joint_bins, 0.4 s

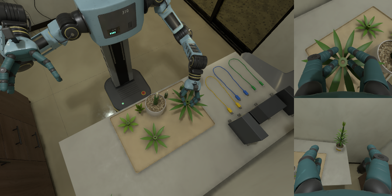R joints 3 73 58 136 -108 92 -67, 406 -396 505, 93 -12 -34, -6 -98 19, 112, tips 19 -66 131, 19 66 131, -19 66 131, -19 -66 131. L joints 34 29 -26 96 -131 73 -100, 608 145 135, 52 -42 -74, -63 -78 0, 20, tips 19 18 131, 19 -18 131, -19 -20 132, -19 20 132. Torso joints 697. Base. Camera 777 -221 908, -36 22 -91, 50 87 1

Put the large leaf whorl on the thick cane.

128 128 128 128 128 128 128 255 128 128 128 128 128 128 128 128 128 128 128 128 161 119 128 145 134 169 151 48 128 128 128 128 128 128 128 129 127 128 127 128 128 128 128 128
